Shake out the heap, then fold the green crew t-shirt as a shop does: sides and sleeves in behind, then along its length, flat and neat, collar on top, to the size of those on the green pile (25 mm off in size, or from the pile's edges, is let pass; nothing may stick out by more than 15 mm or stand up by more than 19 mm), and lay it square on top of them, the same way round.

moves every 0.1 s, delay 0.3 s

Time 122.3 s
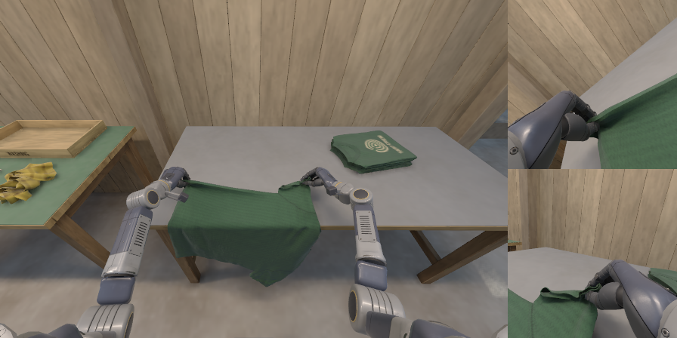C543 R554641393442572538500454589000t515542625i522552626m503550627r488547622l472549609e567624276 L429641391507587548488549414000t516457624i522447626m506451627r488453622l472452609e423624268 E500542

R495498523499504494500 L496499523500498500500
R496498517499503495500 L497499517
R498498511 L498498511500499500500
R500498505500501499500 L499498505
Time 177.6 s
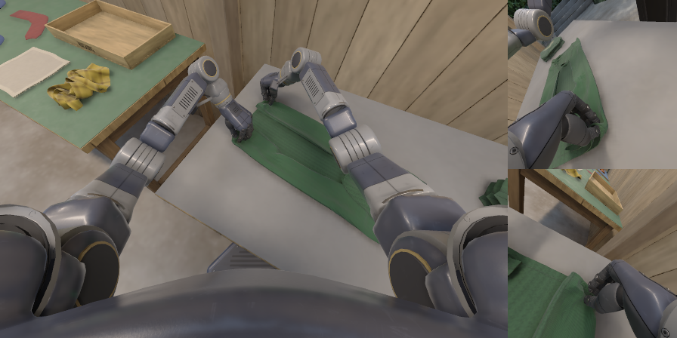C563 R516635403500600500429500570002t515535626i521551626m503553626r487549622l472554609e559590313 L487635356500600500415500553000t515464625i521449626m504448625r487447622l472449610e433595308 E500562

Rt505542478i497478489m501488493 Lt502473489i498513494m501506497
Lt504461480i497520490m501509495
Lt505459478i497523489m501510495
hold
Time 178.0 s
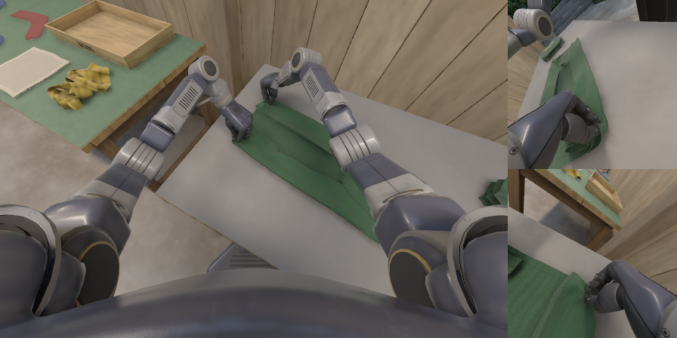C563 R516635403500600500429500570000t514537625i520552626m505552626r487547622l473549609e559590313 L487635356500600500416500553000t515463626i521450625m504450625r487452622l472451609e433595308 E500562

Lm500510495
hold
hold
hold
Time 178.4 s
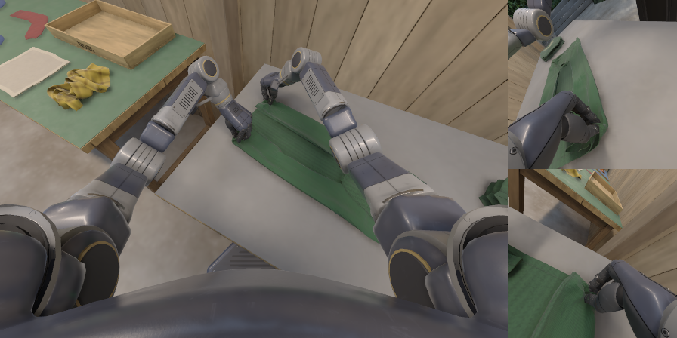C563 R516635403500600500429500570000t515537625i521552626m506552626r487547622l473549609e559589313 L487635356500600500415500553000t515462625i521450626m505450625r487453622l472451609e433595308 E500562

hold
R501499497 L501499498
R503495495 L503495497
R505490494 L505489495
R507484493 L507484493
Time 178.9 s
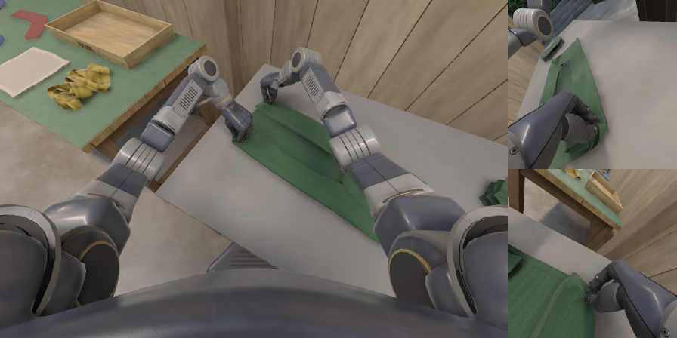C563 R516635403500600500429500570000t515537625i521552626m506552626r487547622l473549609e559590313 L487635356500600500415500553000t515461625i521450626m503451624r487453622l472451609e433595308 E500562

R508481491 L508481491
R510480491 L509480490
R510480491 L509481491
R510480492 L509481491
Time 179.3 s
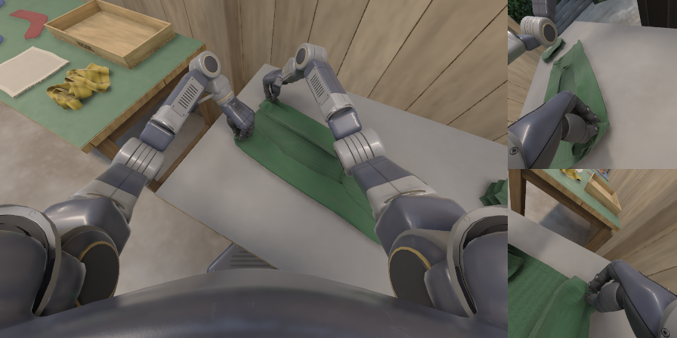C563 R518630400500600500429500570000t515539625i521552626m506551626r487547622l473549609e562591311 L490630354500600500415500553000t515461625i521450626m503452624r487453622l472451609e433595307 E500562

R510481492 L509481490
R511481491 L509482489
R511483491 L509483489
R510485492 L509485490
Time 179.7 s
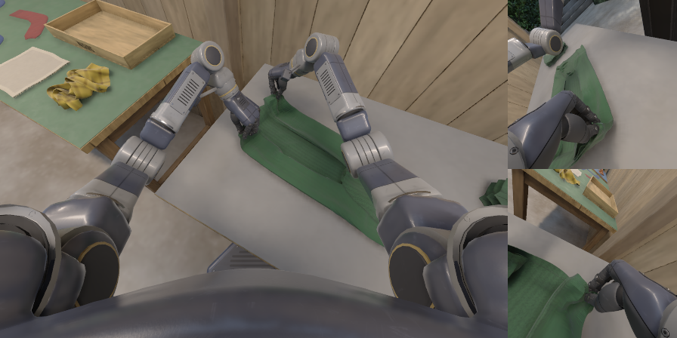C563 R523622397500600500429500570000t515539625i521552626m506551626r487547622l473549609e566592310 L494622350500600500416500554000t515461625i521450626m503452624r487453622l472451609e433595308 E500562

R508488494 L507489492
R506492496 L504492494
R502496497
R500498498
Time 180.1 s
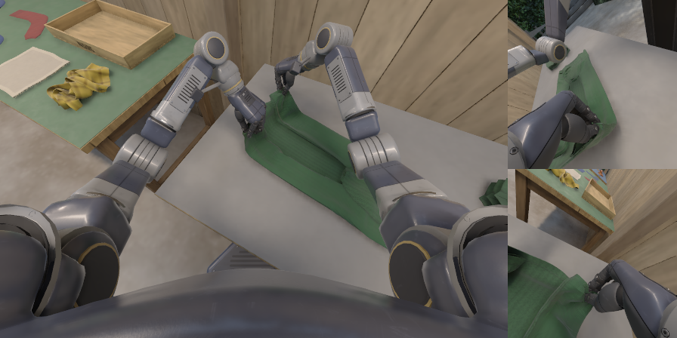C563 R527615394500600500429500570000t515539625i521552626m506551626r487547622l473549609e570592309 L498615346500600500416500554000t515461625i521450626m503452624r487453622l472451609e435594309 E500562

L500499499
hold
hold
hold
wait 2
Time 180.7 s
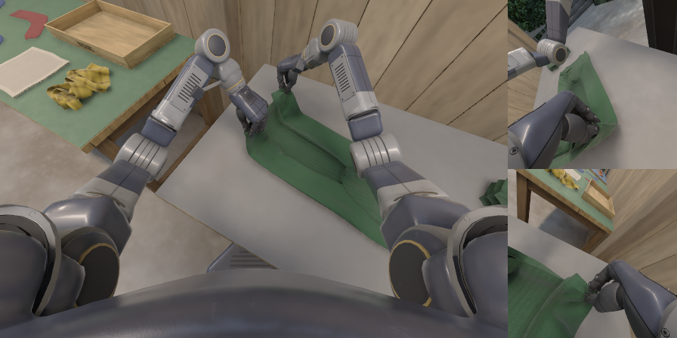C563 R528614393500600500429500570000t515539625i521552626m506551626r487547622l473549609e571592309 L498613345500600500416500554000t515461625i521450626m503452624r487453622l472451609e435594309 E500562

hold
R503495496 L503496496500500499500t505460478e498497502
R508490493 L507491493e496493503
R513484489 L511484489499500498500e496491504
R516480486 L515480485498499497500e501493504
R518478485 L517478484498499496500
R518477484 L517477484498499496500
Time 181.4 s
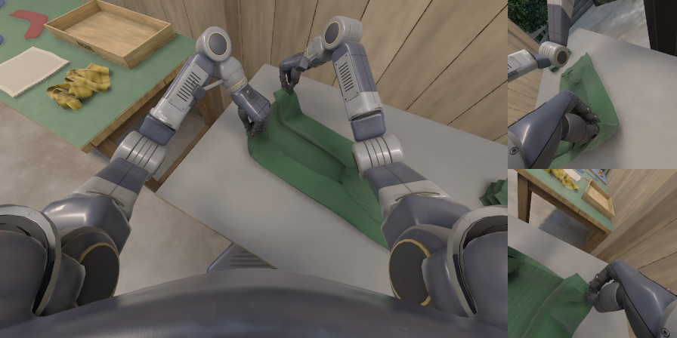C563 R531611391500600500429500570000t515539625i521552626m506551626r487547622l473549609e572592309 L501611343501600499416501553000t515461625i521450626m503452624r487453622l472451609e434592310 E500562

R518477484 L517477484498499497500
R518477484 L517477483498499497500
R518477485 L517478484499499496500
R517478486e513493499 L515479485499499496500
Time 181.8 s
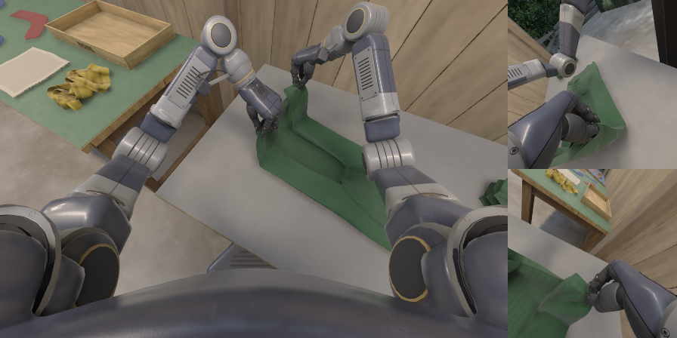C563 R539602385500600500429500570000t515539625i521552626m506551626r487547622l473549609e577592307 L508601337506600496415507552000t515461625i521450626m503452624r487453622l472451609e436591311 E500562

R512483488 L512483488498500498500
R508489491 L508488492499500498500
R504494496 L503494495
hold
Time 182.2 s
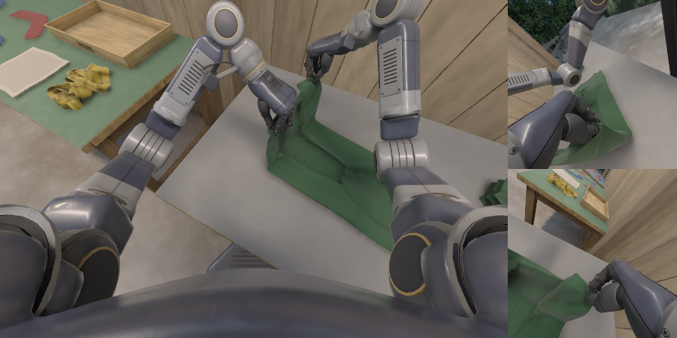C563 R546592379500600500429500570000t515539625i521552626m506551626r487547622l473549609e582590306 L515592330511599494415513551000t515461625i521450626m503452624r487453622l472451609e439589313 E500562

R499499499 L499500499
hold
hold
hold
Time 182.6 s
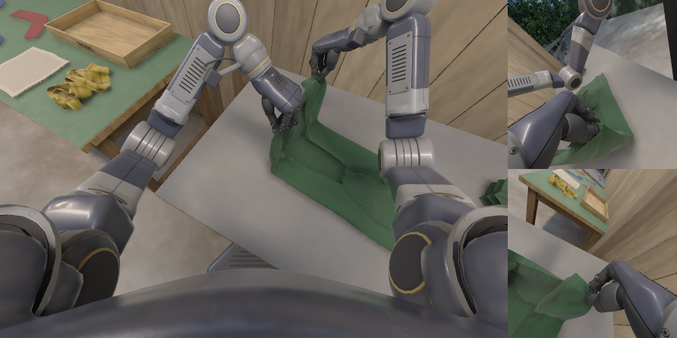C563 R548590378500600500429500570000t515539625i521552626m506551626r487547622l473549609e584589306 L517590329513599494415514551000t515461625i521450626m503452624r487453622l472451609e441588313 E500562

R499500499 L499500499
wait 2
R499499499
hold
R499499499
hold
B499499500
B495494500
B488486500
L501499497 B480476500
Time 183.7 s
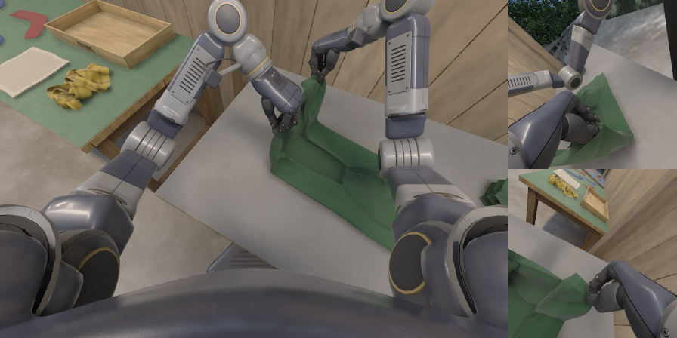C563 R548590378500600500429500570000t515539625i521552626m506551626r487547622l473549609e584589306 L517590329513599494415514551000t515461625i521450626m503452624r487453622l472451609e441588313 E500562

L503499496500500501500 B473467499
B468460499
B464455499
B461453499
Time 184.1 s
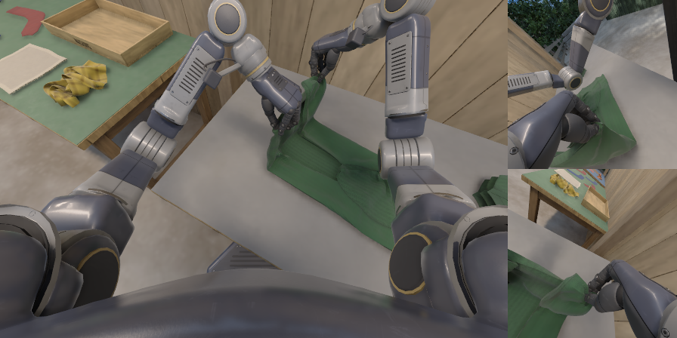C563 R548590377500600499429501570000t515539625i521552626m506551626r487547622l473549609e585588305 L517590328513599493415515551000t515461625i521450626m503452624r487453622l472451609e442588312 E500562

B460452499
L499499499 B461453499
B464456499
B468462499
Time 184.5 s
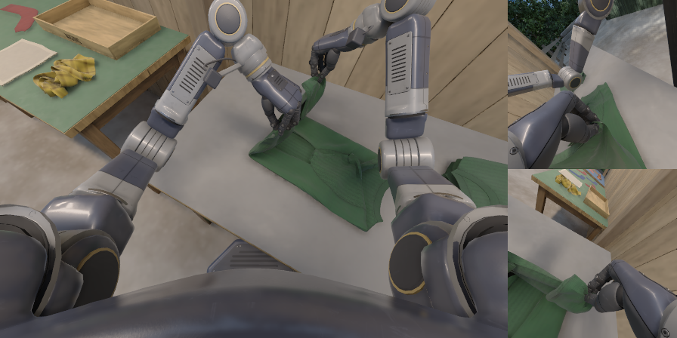C563 R548590378500600500429500570000t515539625i521552626m506551626r487547622l473549609e584589306 L517590329512599493415514551000t515461625i521450626m503452624r487453622l472451609e441588313 E500562

B474468500
B481476500
B488486500
hold
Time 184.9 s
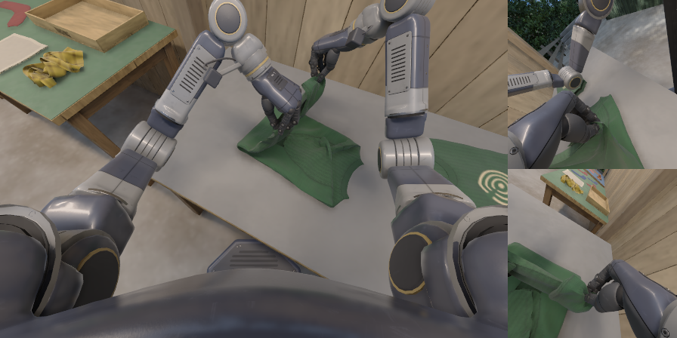C562 R548590378500600500429500570000t515539625i521552626m506551626r487547622l473549609e583589307 L517590329512599493415513551000t515461625i521450626m503452624r487453622l472451609e440588314 E500562

hold
hold
hold
hold
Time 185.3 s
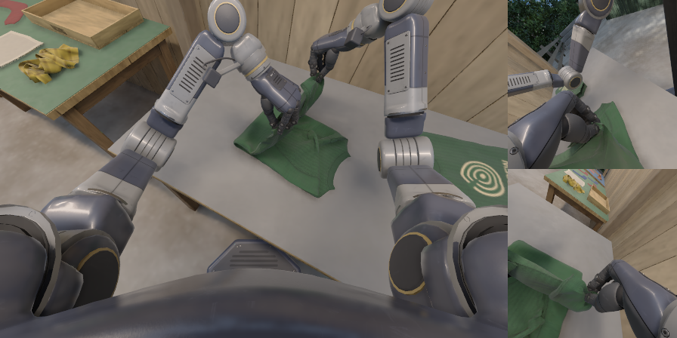C562 R547590379500600500429500570000t515539625i521552626m506551626r487547622l473549609e582588307 L516590330512599493415514551000t515461625i521450626m503452624r487453622l472451609e439588314 E500562

hold
hold
hold
hold
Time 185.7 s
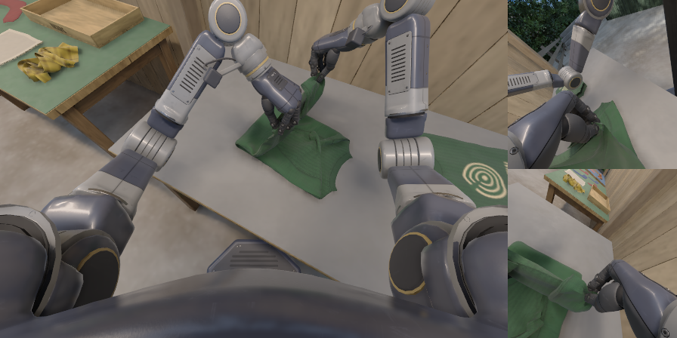C563 R548590378500600500429500570000t515539625i521552626m506551626r487547622l473549609e584589306 L517590329512599493415514551000t515461625i521450626m503452624r487453622l472451609e441588313 E500562

hold
E498500
E483498
E456494
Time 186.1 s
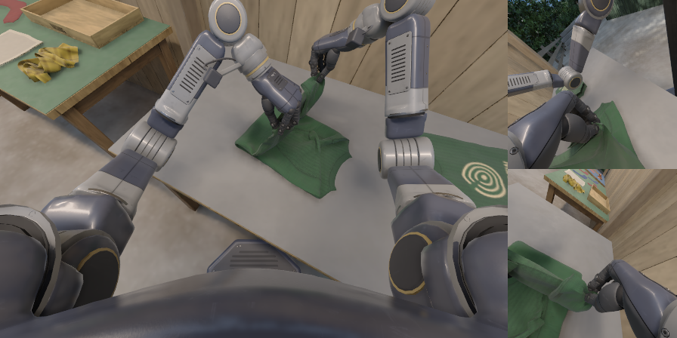C563 R548590378500600500429500570000t515539625i521552626m506551626r487547622l473549609e584589306 L517590329512599493415514551000t515461625i521450626m503452624r487453622l472451609e441588313 E500562

E426489
E408487
E410487
E434491
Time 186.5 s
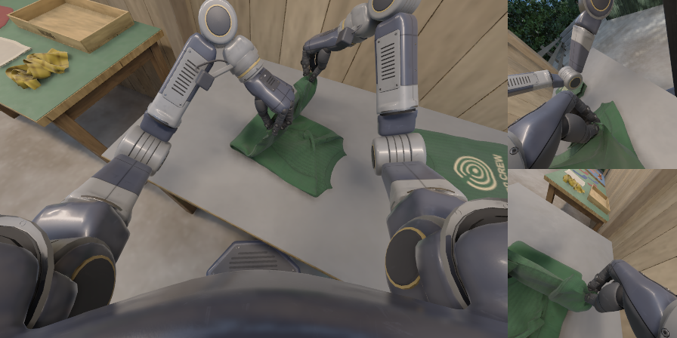C562 R538590381500600500424500565000t515539625i521552626m506551626r487547622l473549609e579589311 L511590330513599494412514545000t515461625i521450626m503452624r487453622l472451609e436588309 E496562

hold
hold
hold
hold
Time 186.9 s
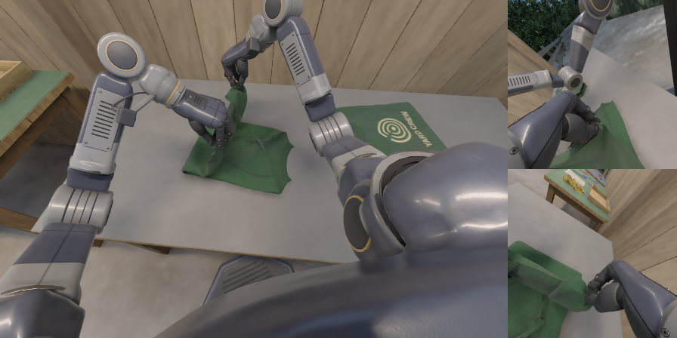C559 R483591383500600500406500533000t515539625i521552626m506551626r487547622l473549609e546589333 L476591326514599499401514510000t515461625i521450626m503452624r487453622l472451609e414589279 E475558

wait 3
L501500498
R503502498 L503502498
R506505498 L506505498
R509508497 L509509497
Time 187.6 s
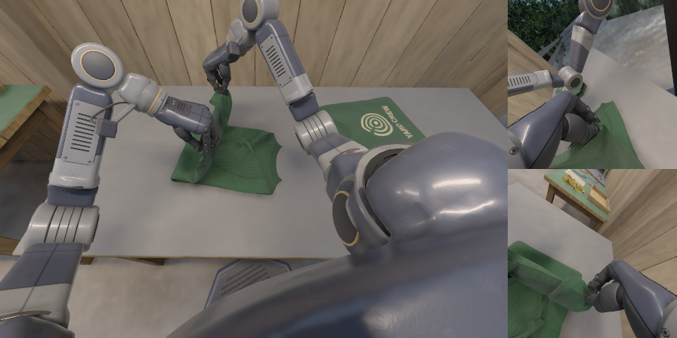C559 R475591382500600500404500528000t515539625i521552626m506551626r487547622l473549609e541590336 L471591325514599500401514505000t515461625i521450626m503452624r487453622l472451609e411589275 E472558

R512511497 L512512497
R515515497 L515515496
R516516497 L517517496
R517517496 L518518496
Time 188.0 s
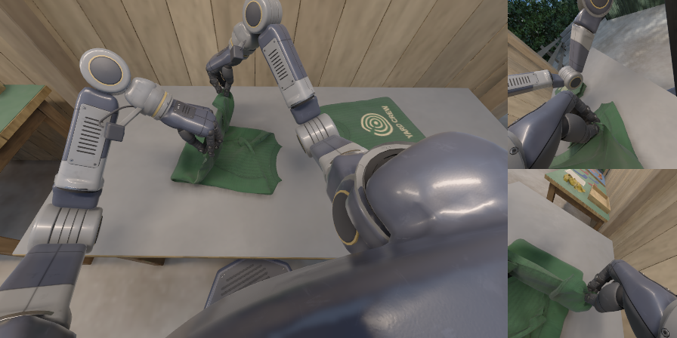C559 R478593382500600500404500528000t515539625i521552626m506551626r487547622l473549609e543592334 L474593324514599500401514505000t515461625i521450626m503452624r487453622l472451609e413591274 E472558

R516518496 L517518496
R516518497 L517518496
R516517497 L517518496
R516518496 L516518497
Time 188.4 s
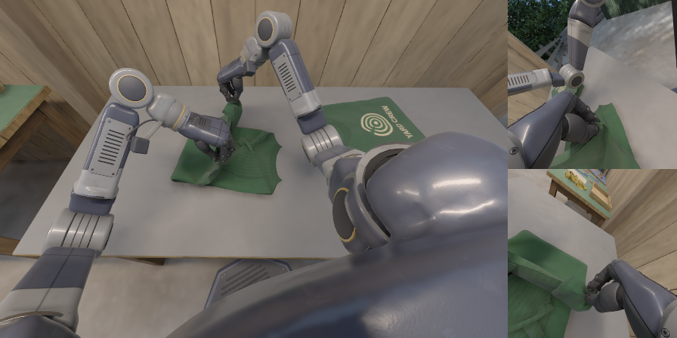C559 R485601381500600500404500528000t515539625i521552626m506551626r487547622l473549609e547598330 L481601323514599500401514505000t515461625i521450626m503452624r487453622l472451609e416595273 E472558

R516518497 L516519497500500501500
R515518497500499500500 L517519497500500502500
R515518497 L517519497501500502500
R515518497500499500500 L516519497501500502500
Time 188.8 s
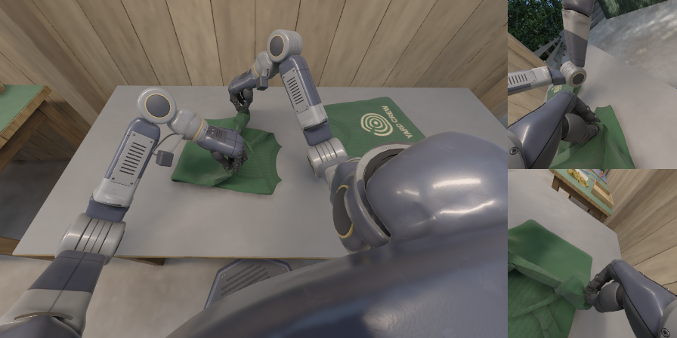C559 R492609380500600500404500528000t515539625i521552626m506551626r487547622l473549609e551604325 L488609322514599500401514505000t515461625i521450626m503452624r487453622l472451609e419600272 E472558

R515519497 L516519497
R515519497501499499500 L516519497500499501500e506503500
R514518497 L515519497500499502500
R513516498500499500500 L514517497500500502500
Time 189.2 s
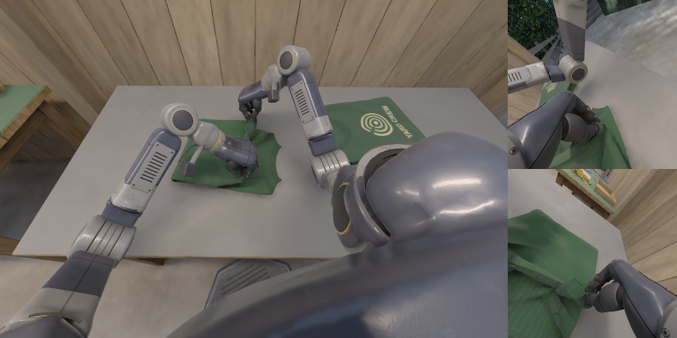C559 R499617379499600500404500527000t515539625i521552626m506551626r487547622l473549609e554609319 L496618321510599500401510505000t515461625i521450626m503452624r487453622l472451609e423603271 E472558

R511515498 L512515498
R508511498500499500500 L508511498501500501500
R505507498 L506507498
hold
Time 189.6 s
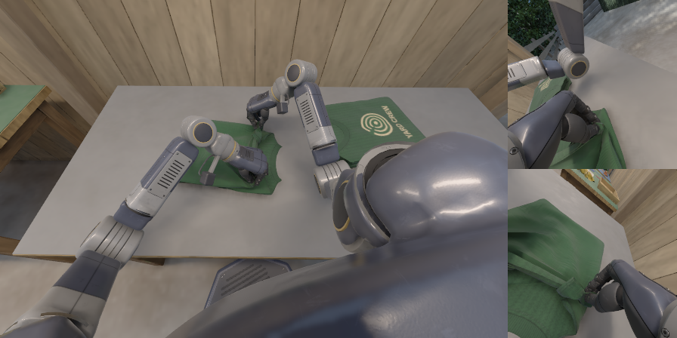C559 R505626378500600500403500525000t515539625i521552626m506551626r487547622l473549609e556613314 L503627321508600500400508504000t515461625i521450626m503452624r487453622l472451609e426604271 E472558

hold
R500499499
hold
hold
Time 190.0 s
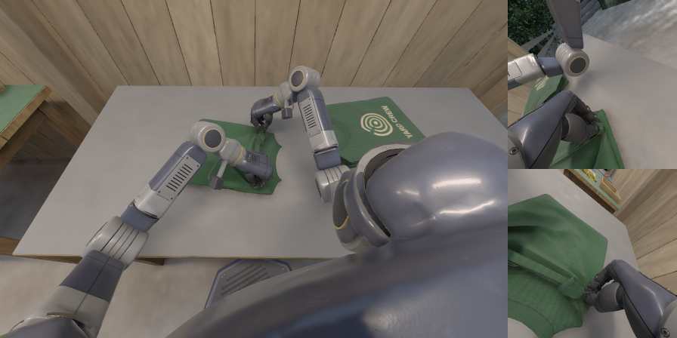C559 R508630378500600500403500524000t515539625i521552626m506551626r487547622l473549609e556614312 L505630321507600500400507504000t515461625i521450626m503452624r487453622l472451609e428605271 E472558

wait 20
Rt504531484i498483492m499493495r500504501l499503500 Lt504468484i498517492m502503497r500497500l499496501
Rt502510495i500502500m498505499r500511501l498510501 Lt501490495i499500499m500492500r499489501l499491501
Rt500490499i499513499m498515500r500522502l499516501 Lt500510499i500491499m500485501r499478502l500480501
Rt500485500i498516500m499516500r500514500l500517500 Lt500516500i500484500m500487500r500485500l500485500
Rt500482501i498516499m499513500r501508499 Lt501519501i500481499m501487501l501492499
Rt500492501i499507500m500505500r500504498l501506499 Lt500509501i500490500r501497498l501495499
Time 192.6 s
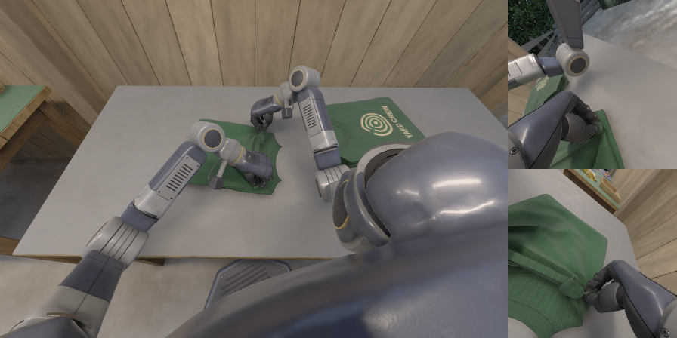C559 R508630378500600500403500524000t515540624i524553626m505553625r487551622l472553610e556614312 L505630321507600500400507504000t515459624i521447626m504449624r487449622l471447610e428605271 E472558

Ri500501499 Lt500502500i500498500m500496501
Ri500498500m500499500r500502500 Lr500498500
hold
L500500498t500499500i500501500
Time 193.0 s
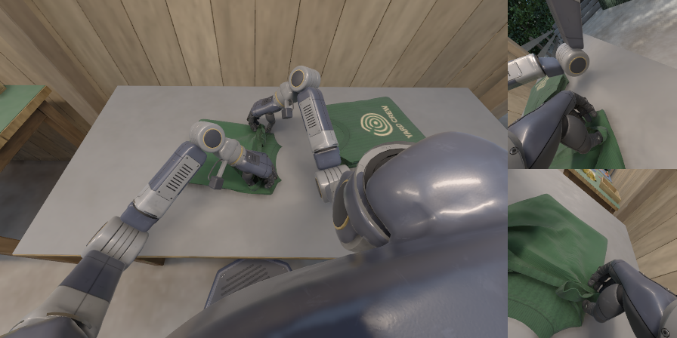C559 R508630378500600500403500524030t515525624i521570625m504570625r488567622l472570610e556614312 L505630321507600500400507504030t515476624i521430625m504432625r487433622l472432609e428605271 E472558

R502500498 L502500498
R505500498 L505500498
R509499497 L510499498
R513498497 L513499497
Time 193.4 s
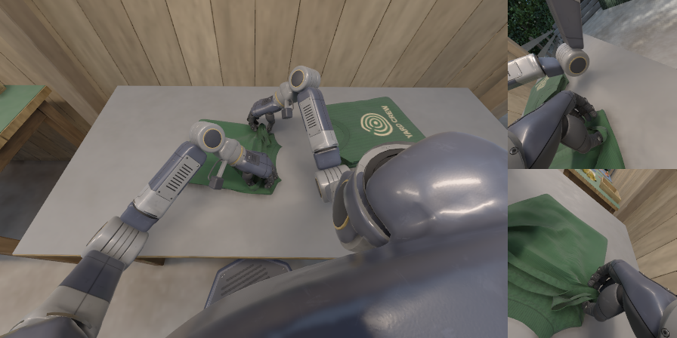C559 R508630378500600500403500524029t515525625i521568625m504569625r488569622l473571609e556614312 L505630320507600500400507504029t515475624i521431626m504431626r487431622l472429609e428605271 E472558

R514499497 L514499497
R514499497 L514499497
R511498498 L511498498
R508497498 L507498498500500500500
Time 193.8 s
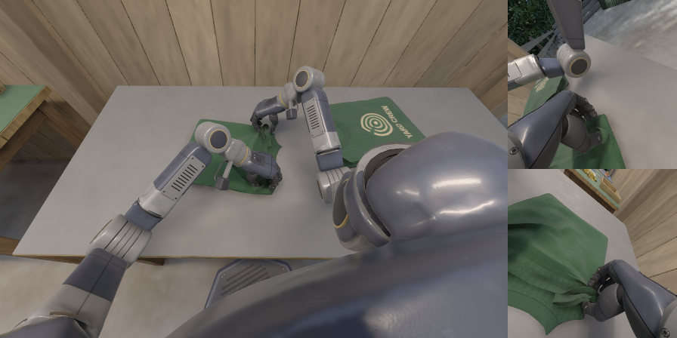C559 R512630377500600500403500524029t515525625i521568625m504569625r488569622l473571609e558615310 L509630320507600500400507504028t515475624i521432625m504431626r487431622l472429609e430605272 E472558

R504493498 L503494499
R501488499e505495506 L501488500
R499479500 L500479501
R499472500 L499472502
